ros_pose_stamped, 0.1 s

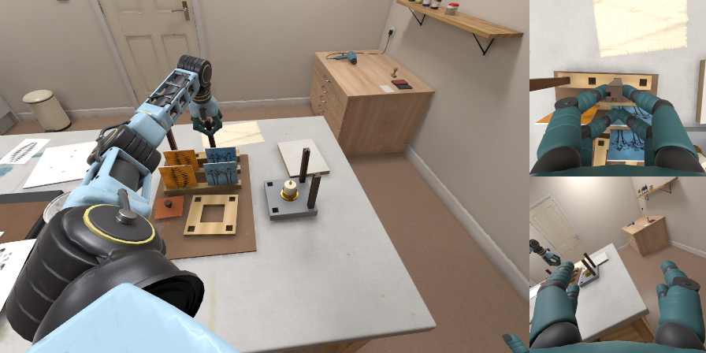R 425 -168 246, 72 68 -16, 57 -70 -43, 112, tips 19 -66 131, 19 66 131, -19 66 131, -19 -66 131. L 471 679 164, 16 21 -96, 79 -62 0, 11, tips 19 11 130, 19 -17 131, -19 -4 128, -19 6 128. Base. Head 45 45. Camera 110 59 623, 50 50 -70, 70 -71 0
right_pose: {position: {x: 0.4247, y: -0.1675, z: 0.2460}, orientation: {x: -0.752, y: -0.117, z: -0.534, w: 0.368}}
right_gripper: {position: 0.1117}
right_thumb: {thumb_x: 0.0186, thumb_y: -0.0658, thumb_z: 0.1312}
right_index: {index_x: 0.0186, index_y: 0.0657, index_z: 0.1312}
right_middle: {middle_x: -0.0186, middle_y: 0.0657, middle_z: 0.1312}
right_ring: {ring_x: -0.0186, ring_y: -0.0657, ring_z: 0.1312}
left_pose: {position: {x: 0.4709, y: 0.6788, z: 0.1638}, orientation: {x: -0.891, y: -0.435, z: -0.119, w: 0.058}}
left_gripper: {position: 0.0111}
left_thumb: {thumb_x: 0.0187, thumb_y: 0.0107, thumb_z: 0.1301}
left_index: {index_x: 0.0186, index_y: -0.0166, index_z: 0.1307}
left_middle: {middle_x: -0.0186, middle_y: -0.0036, middle_z: 0.1279}
left_ring: {ring_x: -0.0186, ring_y: 0.0063, ring_z: 0.1279}
base: {forward: 0.0000, left: 0.0000, turn_left: 0.000}
head: {pan: 0.780, tilt: 0.779}

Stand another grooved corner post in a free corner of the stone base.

right_pose: {position: {x: 0.4246, y: -0.1677, z: 0.2460}, orientation: {x: -0.752, y: -0.117, z: -0.534, w: 0.368}}
left_pose: {position: {x: 0.4694, y: 0.6715, z: 0.2306}, orientation: {x: -0.905, y: -0.404, z: -0.121, w: 0.053}}
left_gripper: {position: 0.0000}
left_thumb: {thumb_x: 0.0187, thumb_y: -0.0093, thumb_z: 0.1201}
left_index: {index_x: 0.0186, index_y: 0.0154, index_z: 0.1137}
left_middle: {middle_x: -0.0186, middle_y: 0.0194, middle_z: 0.1129}
left_ring: {ring_x: -0.0186, ring_y: -0.0167, ring_z: 0.1139}
base: {forward: 0.0000, left: 0.0002, turn_left: 0.000}
head: {pan: 0.779, tilt: 0.779}
